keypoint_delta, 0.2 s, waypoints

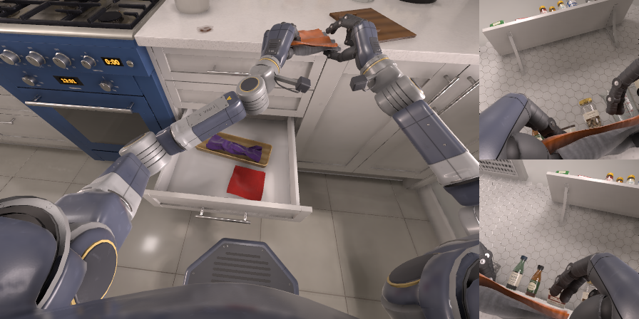R 253 249 551, -45 41 79, 2 -89 46, 34, tips 15 23 125, 23 71 126, 6 71 125, -10 40 66, -22 39 59. L 155 256 553, 53 40 75, -2 88 -47, 1, tips 15 -36 126, 23 -51 126, 9 -52 127, -10 -43 56, -22 -42 51. Base. Head 6 57. Camera 703, 0 84 54, 100 0 0

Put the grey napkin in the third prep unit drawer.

R500500502501492505500508497t500506500i500495500m500495500r500500500l501500500 L501500499498496504498504500t502473490i497514495m496512493r500500500l501501501 B500500500
